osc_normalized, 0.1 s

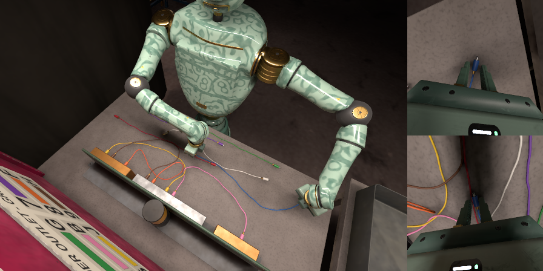R 356 78 21, 1 -10 -100, -100 -5 -1, 19. L 309 616 21, -22 15 -96, 58 82 -1, 24. Base. Camera 692 297 842, -47 -23 -85, -50 86 4

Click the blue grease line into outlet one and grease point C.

[0.000, 0.002, -0.003, 0.000, 0.000, 0.000, 0.66, 0.002, 0.004, -0.005, 0.000, 0.000, 0.000, 0.56, 0.000, 0.000, 0.000]
